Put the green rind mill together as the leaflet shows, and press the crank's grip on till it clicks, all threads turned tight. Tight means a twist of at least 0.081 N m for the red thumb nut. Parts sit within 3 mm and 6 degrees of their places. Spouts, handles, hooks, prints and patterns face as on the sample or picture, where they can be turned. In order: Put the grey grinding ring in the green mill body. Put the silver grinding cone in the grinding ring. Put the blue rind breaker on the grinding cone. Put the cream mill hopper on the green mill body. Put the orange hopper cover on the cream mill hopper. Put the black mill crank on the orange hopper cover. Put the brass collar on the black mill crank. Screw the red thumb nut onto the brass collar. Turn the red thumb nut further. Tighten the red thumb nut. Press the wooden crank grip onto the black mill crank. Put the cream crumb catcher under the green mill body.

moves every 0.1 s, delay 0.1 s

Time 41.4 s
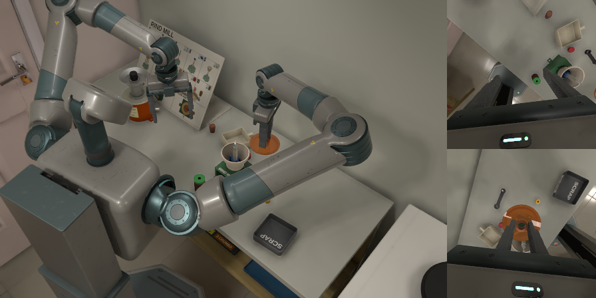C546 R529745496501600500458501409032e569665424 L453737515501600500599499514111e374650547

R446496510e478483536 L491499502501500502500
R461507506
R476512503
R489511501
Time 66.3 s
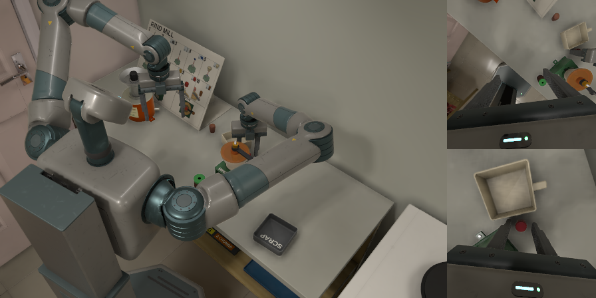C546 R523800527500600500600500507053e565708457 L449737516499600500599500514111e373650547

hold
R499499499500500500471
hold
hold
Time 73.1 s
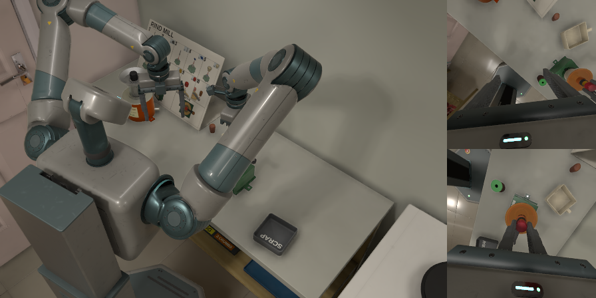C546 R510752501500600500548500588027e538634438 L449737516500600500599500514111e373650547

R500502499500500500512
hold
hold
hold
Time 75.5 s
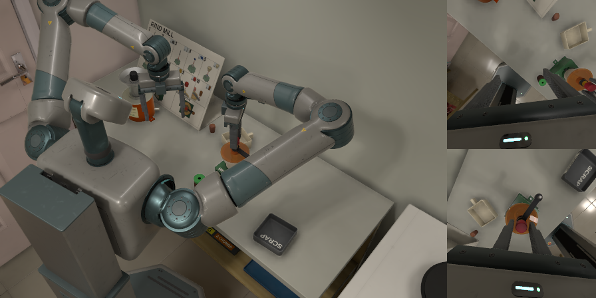C546 R510753500500600500485500401039e567674439 L449737516499600500599500514111e373650547

R499499499500432500500e504515503
R500499499500431499500
R500499499500431499500
R499500499499431499500e503514504
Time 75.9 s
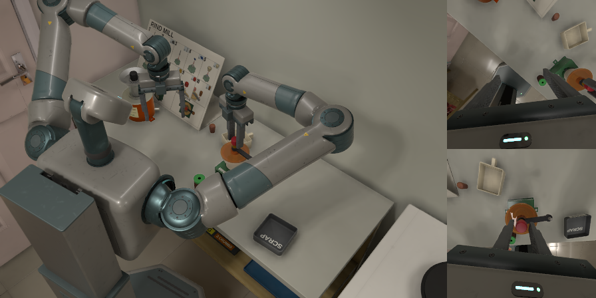C546 R510753500500600501572500431039e569681440 L449737516500600500599500514111e373650547

R499500499499431500500
R499499500500431500500e501511504
R499499500500432500500
R499499499500449499500
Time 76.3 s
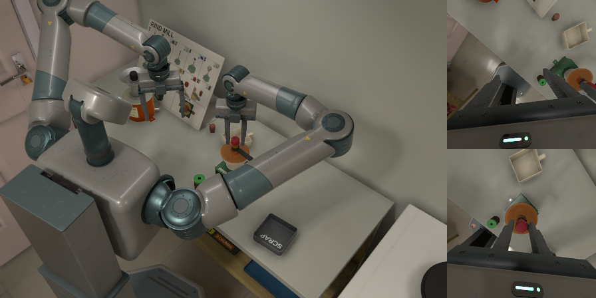C546 R510753501500600500600500499039e570684441 L449737516500600500599500514111e373650547

R499500499500472499500
R499499499500490500500
hold
hold
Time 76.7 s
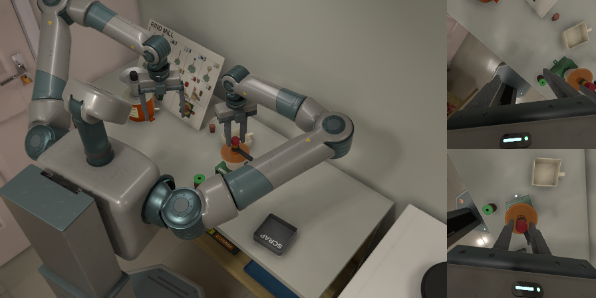C546 R510753501500600500594500534039e570687441 L449737516500600500599500514111e373650547

R500499499500500500486
hold
hold
R499499499500500499497
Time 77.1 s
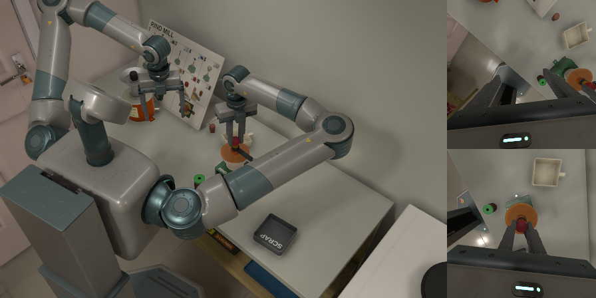C546 R510753500500600500594500534027e571687441 L449737516500600500599500514111e373650547

R499499499500501500500
R499499499500517500500
R499500499500540500500e498493500
R500500499500559500500
R500500499500566500500e497487498
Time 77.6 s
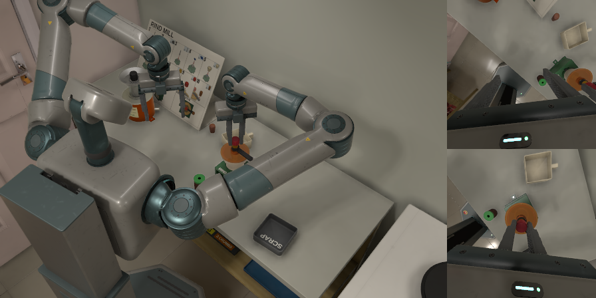C546 R510753500500600500600500505027e570686441 L449737516499600500599500514111e373650547

R500500499500568500500
R500500499500569500500
R500500499501569500500e497488498
R500500499501569500500
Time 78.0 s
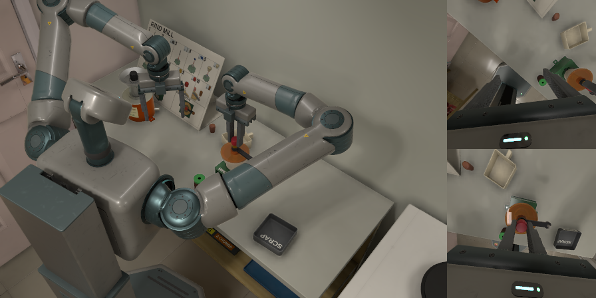C546 R510753501500600500562500422027e569680440 L449737516499600500599500514111e373650547

R500500499501569500500e496486498
R500500499501569500500
R500500499501568500500e495485498
R500500499501568500500
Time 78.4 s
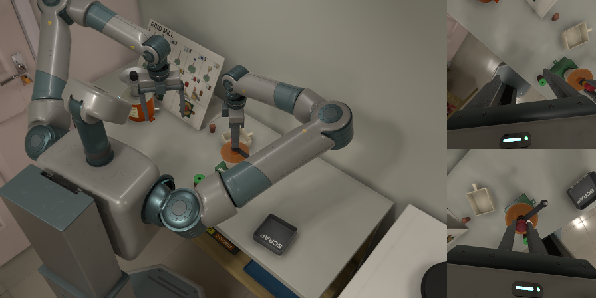C546 R510753501500600500492500400027e568676440 L449737516500600500599500514111e373650547

R500500499501568500500
R500500499501569500500e495486498
R500500499501569500500
R500500499501569499500
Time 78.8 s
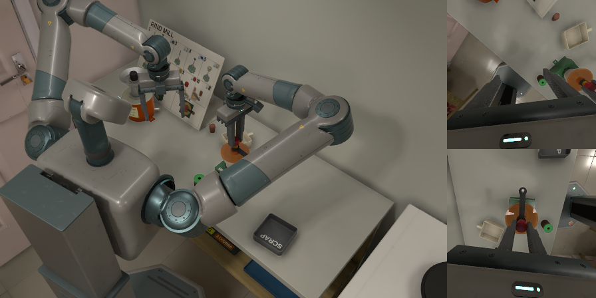C546 R510753501500600500414500449027e566670439 L449737516500600500599500514111e373650547

R500500499501569499500e492483499
R500500499501570499500
R500500499501571499500e490480499
R500500498501571499500
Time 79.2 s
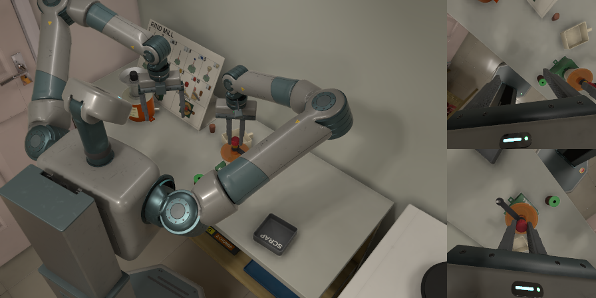C546 R510753501500600500402500522027e564665438 L449737516499600500599500514111e373650547

R500500498501572499500e488479500
R500500498500572499500
R500500499500572499500e485477501
R499500499500572499500
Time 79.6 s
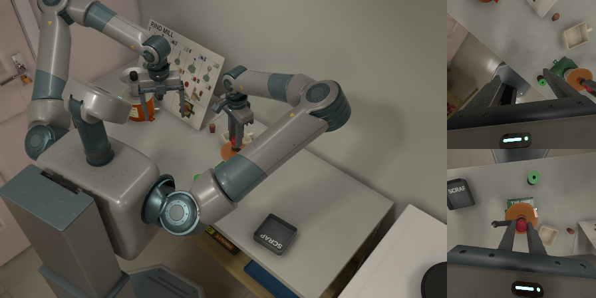C546 R510753501500600500456500590027e560658437 L449737516500600500599500514111e373650547

R499500499500572499500
R499500499500572500500e480476502
R500500499500569500500
R500500499500549499500
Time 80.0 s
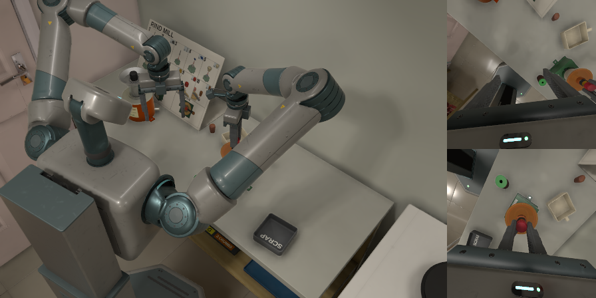C546 R510753501500600501542500591027e554650437 L449737516499600500599501514111e373650547

R500500499500526499500
hold
hold
hold
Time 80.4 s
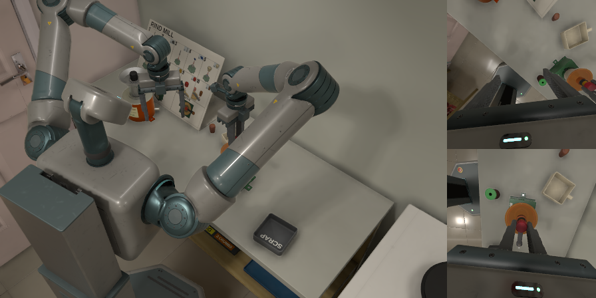C546 R510753501500600501570499572027e550645437 L449737516500600500599500514111e373650547

R500500499500499500512
hold
R499499499500496500500
R499498499500477500500
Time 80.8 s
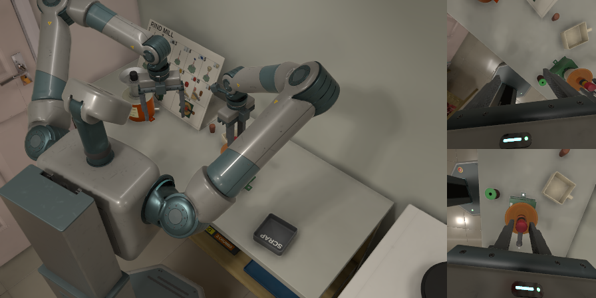C546 R510753500500600500569500572039e550645437 L449737516499600500599500514111e373650547

R499499499500454499500
R500500499500436499500
R500500499500430500500
R499499499500428500500e517524502
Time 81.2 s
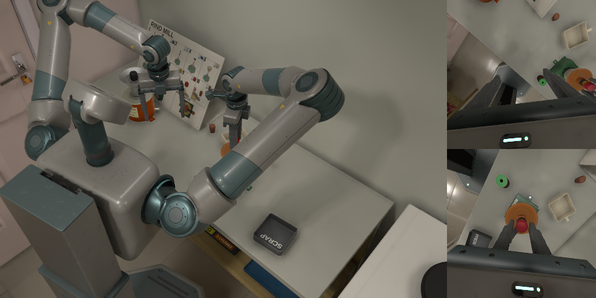C546 R510753500501600500520499598039e554650437 L449737516500600500599500514111e373650547

R499499500500428500500
R499499499500428500500
R499499500500428500500e512523503
R500499499500428500500
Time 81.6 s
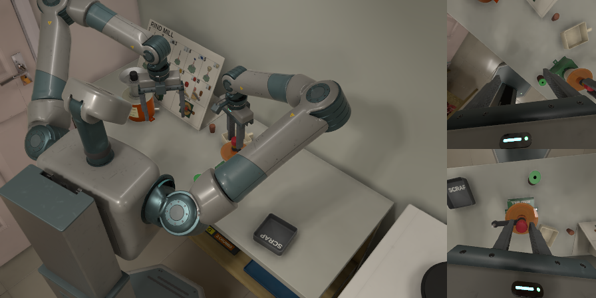C546 R510753500500600500436500577039e560658437 L449737516500600501599500514111e373650547

R500499499500428499500
R499500499500429499500e509519504
R499500499500430500500
R499499500500431500500
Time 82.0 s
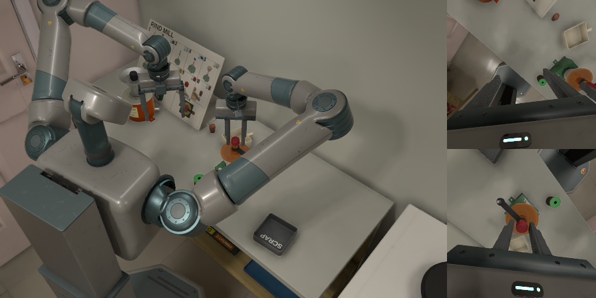C546 R510753501501600501401501488039e565667438 L449737516500600501599500514111e373650547

R499499499499432500500e506517504
R499499499500432500500
R499499499500431500500e505515503
R499500499500431500500
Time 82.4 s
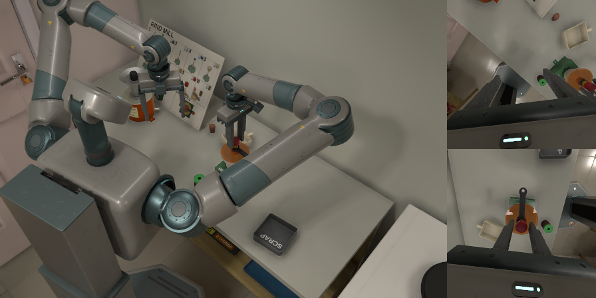C546 R510753500500600501444501417039e567673439 L449737516499600500599500514111e373650547

R499499499500431499500
R500500499500432499500e503515504
R500499500500432499500
R499499499499432500500e503513503
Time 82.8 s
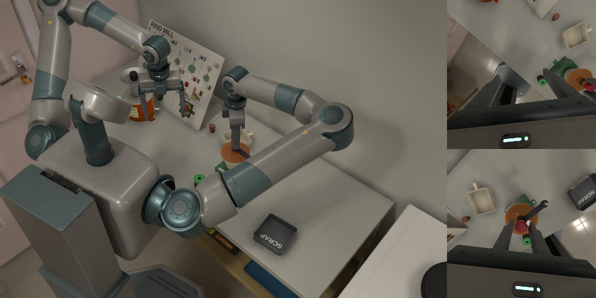C546 R510753500501600501515501401039e568677439 L449737516499600500599500514111e373650547

R499499499499431500500
R499500499499431500500e503514504
R499500500500431499500
R499499499500432499500e502512504
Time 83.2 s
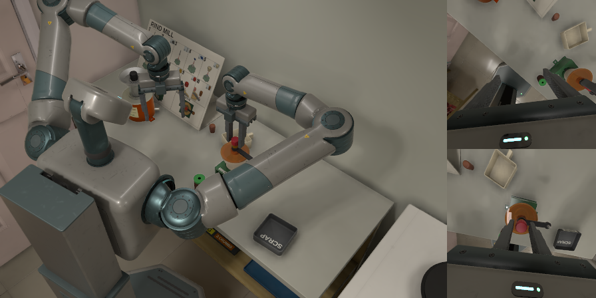C546 R510753500500600500590500456039e570683440 L449737516500600501599500514111e373650547

R499499499500432500500
R499499499500437500500e502511502
R500499499500457500500
hold
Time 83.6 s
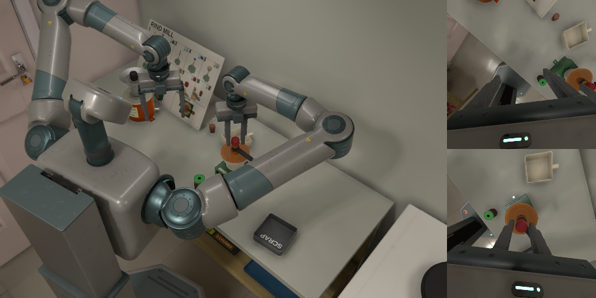C546 R510753501500600501597500524039e571686441 L449737516500600500599500514111e373650547

R499499499
hold
hold
R499500499500500500486
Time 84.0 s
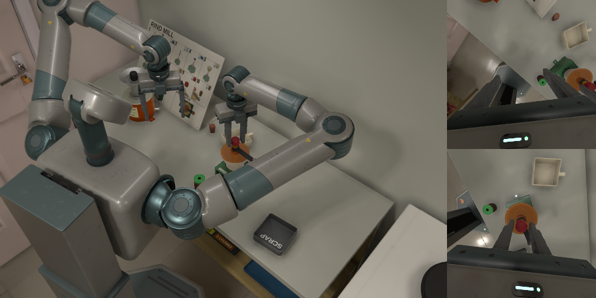C546 R510753500500600501594500533039e571687441 L449737516499600500599500514111e373650547

hold
hold
hold
R500499499500505500497
R500499499500526500500
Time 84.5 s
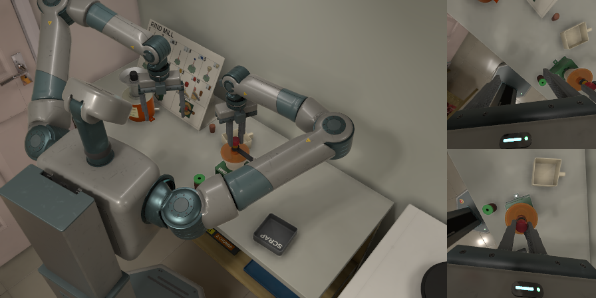C546 R510753500500600501594500533027e571687441 L449737516500600500599500514111e373650547

R500499499500549500500e497491500
R500499499500565500500
R500499500500570500500
R500500499500571500500e497488499
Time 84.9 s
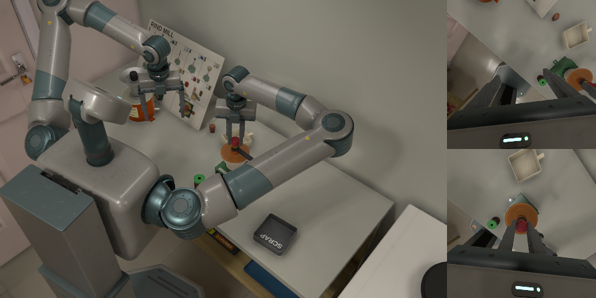C546 R510753500500600500597500475027e570684441 L449737516499600500599500514111e373650547

R500500499500571500500
R500500499501571500500
R500500499501571500500e496487498
R500500499501571500500
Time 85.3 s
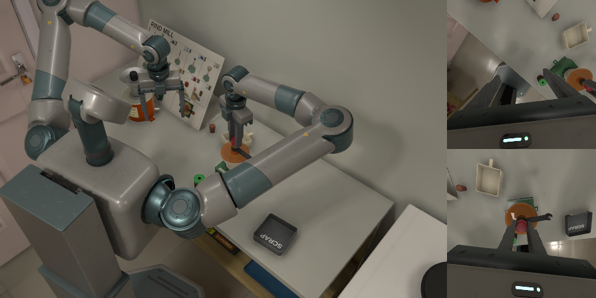C546 R510753501500600500543500410027e569680440 L449737516500600500599500514111e373650547

R500500499501571500500e495485498
R500500499501570500500
R500500499501570500500e495485498
R500500499501570500500
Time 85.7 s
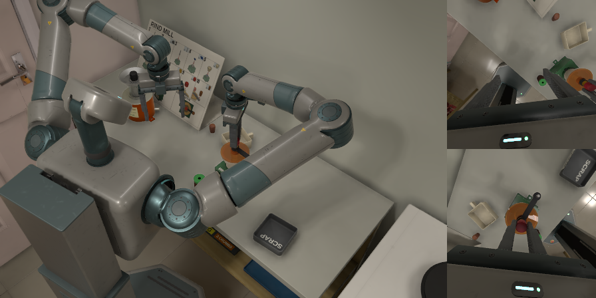C546 R510753501500600500458500409027e567675439 L449737516499600500599500514111e373650547

R500500499501571500500e494484498
R500500499501571500500
R500500499501571499500
R500500498501570499500e492483499
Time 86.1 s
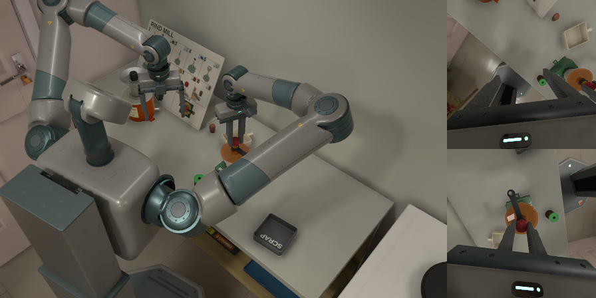C546 R510753501500600500403500475027e565669438 L449737516500600500599500514111e373650547

R500500498501570499500
R500500498501570499500e489480499
R500500498500571499500
R500500498500571499500e487479501
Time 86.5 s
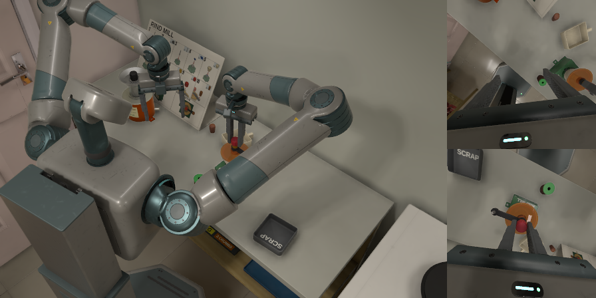C546 R510753501500600500418500558027e563663438 L449737516499600500599500514111e373650547

R500500498500571499500
R499500499500570499500
R499500499500570499500e483477502
R499500499500570500500
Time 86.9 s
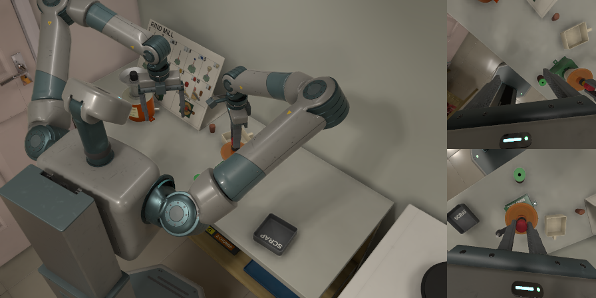C546 R510753501500600500492500600027e558656437 L449737516499600500599500514111e373650547

R499500499500565500500
R500500499500544500500
R500500499500522499500
hold
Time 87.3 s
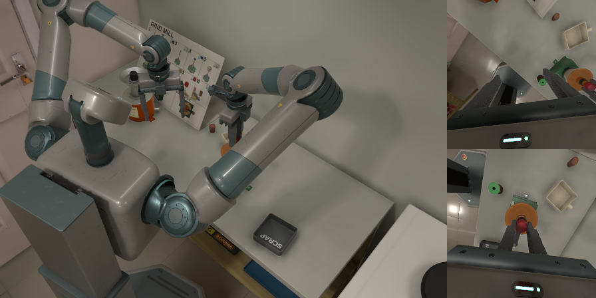C546 R510753501500600500559500581027e552648437 L449737516499600500599500514111e373650547

hold
hold
R499500499500499500512
hold
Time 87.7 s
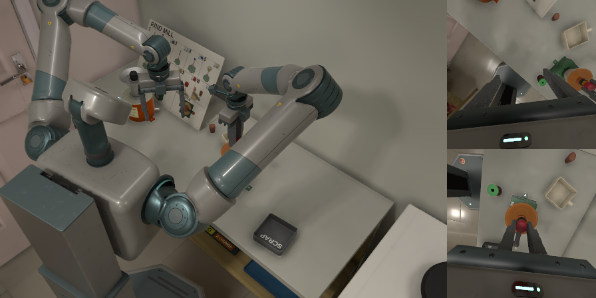C546 R510753501500600500560500580028e552648437 L449737516500600500599500514111e373650547

hold
hold
R500498499500494499500
R500498499500473499500
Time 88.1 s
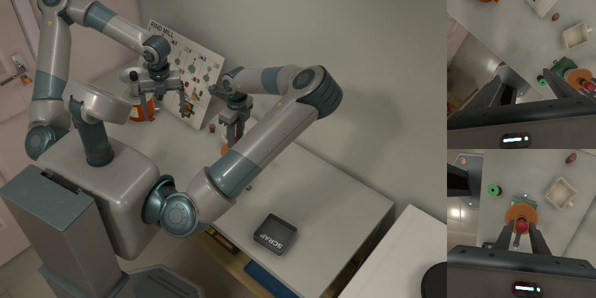C546 R510754501500600500559500580039e552648437 L449737516499600500599500514111e373650547

R499499499500450500500e513517502
R499500499500434500500
R500500499500429500500
R500500499500428500500e516524502
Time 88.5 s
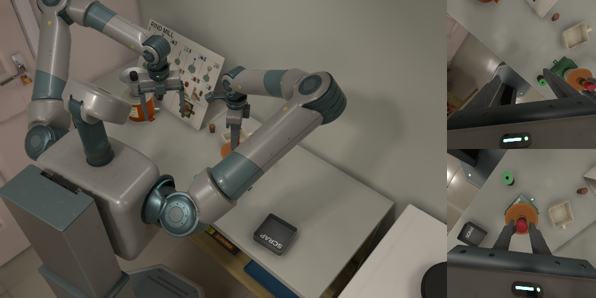C546 R510754500500600500492500600039e557654437 L449737516500600500599500514111e373650547

R499499500500428500500
R499499500500428500500
R499499499500428500500e511521502
R500499499500429500500
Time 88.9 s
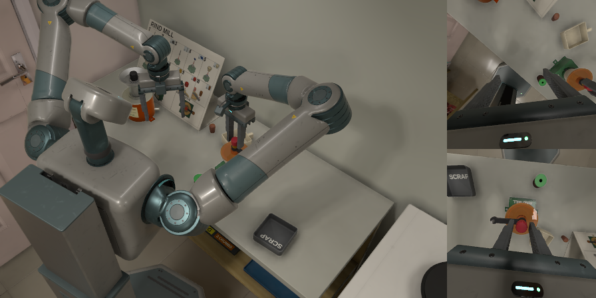C546 R510754501500600500417500556039e562662438 L449737516500600500599500514111e373650547

R499499499500430500500
R499499499500431500500e507518504
R499500500500432499500
R499500499500432499500
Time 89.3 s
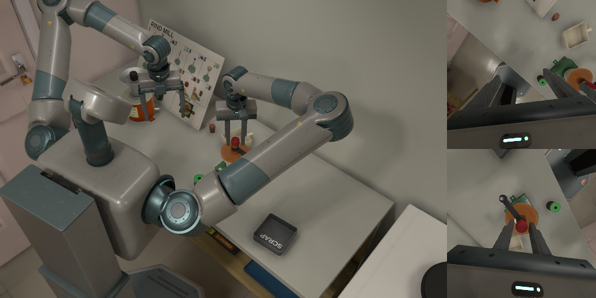C546 R510753500500600500401500484039e565667438 L449737516499600500599500514111e373650547

R499499499500432500500e506517503
R500499499500431500500
R500499499499431500500
R499500499499431500500e504515504
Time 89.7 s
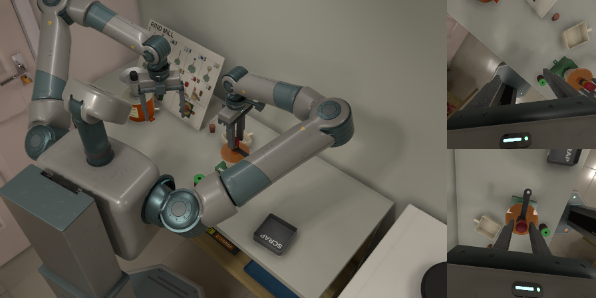C546 R510753500500600501447501415039e567673439 L449737516500600500599500514111e373650547

R499499500500432500500
R499499500500432500500
R499499499500432499500e504514503
R499500499500431499500
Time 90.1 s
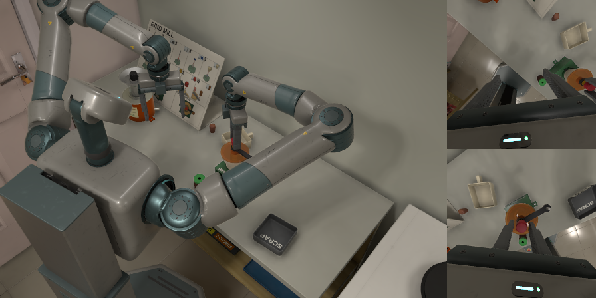C546 R510753501500600501529500404039e569678440 L449737516500600500599500514111e373650547

R499499499500431499500e503512503
R499499499499431500500
R500499499499432500500e502512503
R500500499499432500500
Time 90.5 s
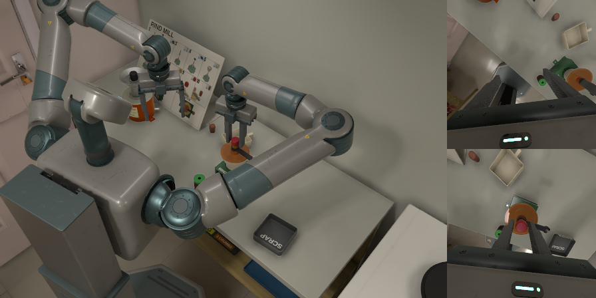C546 R510753500500600500591500459039e570683440 L449737516500600501599500514111e373650547

R500500499500432499500
R499499499500438499500e502511503
R499499499500459500500
hold
